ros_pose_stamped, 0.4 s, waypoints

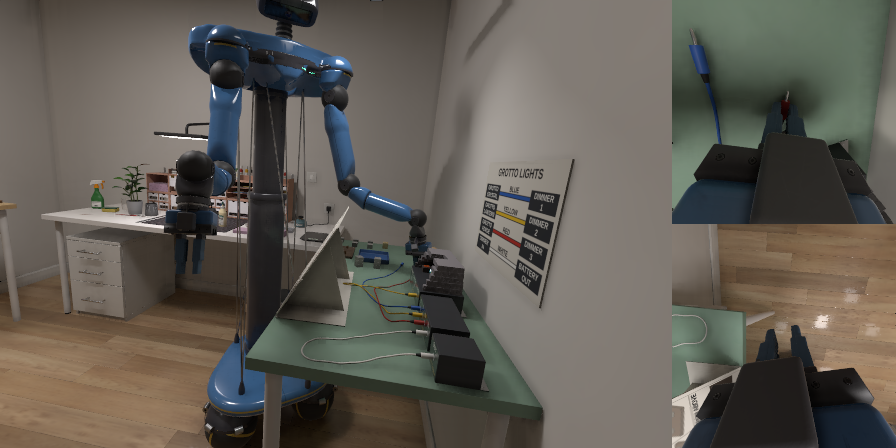R 592 -375 179, 31 -10 -95, -37 -93 -3, 22. L 415 492 16, 4 19 -98, 89 45 13, 11. Base. Camera 1275 -411 422, -85 49 -20, 48 87 8
right_pose: {position: {x: 0.5919, y: -0.3750, z: 0.1789}, orientation: {x: 0.968, y: -0.188, z: 0.164, w: 0.019}}
right_gripper: {position: 0.0217}
left_pose: {position: {x: 0.4152, y: 0.4919, z: 0.0160}, orientation: {x: -0.517, y: -0.850, z: -0.094, w: 0.031}}
left_gripper: {position: 0.0106}
base: {forward: 0.0000, left: 0.0000, turn_left: 0.000}

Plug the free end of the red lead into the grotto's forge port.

right_pose: {position: {x: 0.5919, y: -0.3751, z: 0.1788}, orientation: {x: 0.968, y: -0.188, z: 0.164, w: 0.019}}
left_pose: {position: {x: 0.3966, y: 0.4314, z: 0.1233}, orientation: {x: -0.596, y: -0.798, z: -0.078, w: 0.046}}
left_gripper: {position: 0.0005}
base: {forward: 0.0000, left: 0.0000, turn_left: 0.001}
